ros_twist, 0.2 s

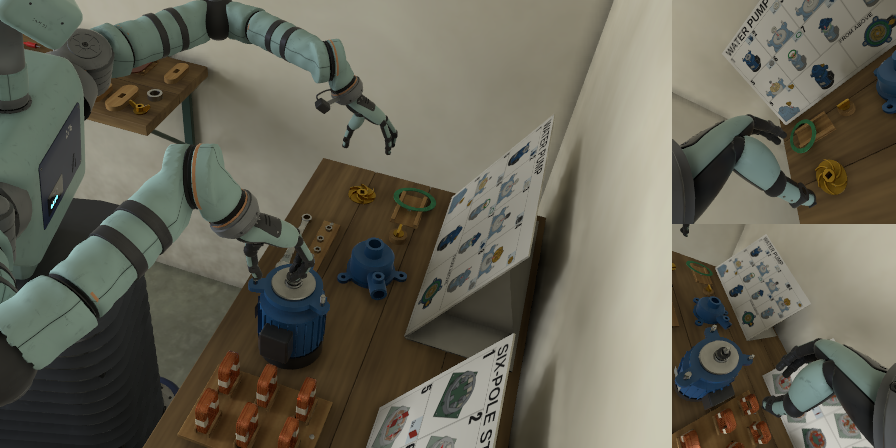R 483 -230 267, 0 0 -100, 99 14 0, 36, tips 12 15 105, 20 64 105, 6 63 105. L 622 273 134, 0 1 -100, -100 4 1, 74, tips 12 4 104, 20 -83 105, 6 -82 105. Base. Camera 536 -872 938, 2 74 -67, 100 4 8

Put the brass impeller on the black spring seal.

right_twist: {linear: {x: 0.000, y: 0.000, z: 0.000}, angular: {x: 0.00, y: 0.00, z: 0.00}}
right_gripper: {position: 0.036}
right_thumb: {thumb_x: 0.000, thumb_y: 0.000, thumb_z: 0.000}
right_index: {index_x: 0.000, index_y: 0.000, index_z: 0.000}
right_middle: {middle_x: 0.000, middle_y: 0.000, middle_z: 0.000}
left_twist: {linear: {x: 0.005, y: 0.001, z: -0.210}, angular: {x: 0.00, y: 0.00, z: 0.11}}
left_gripper: {position: 0.074}
left_thumb: {thumb_x: 0.000, thumb_y: 0.000, thumb_z: 0.000}
left_index: {index_x: 0.000, index_y: 0.000, index_z: 0.000}
left_middle: {middle_x: 0.000, middle_y: 0.000, middle_z: 0.000}
cmd_vel: {linear: {x: 0.000, y: 0.000}, angular: {z: 0.00}}
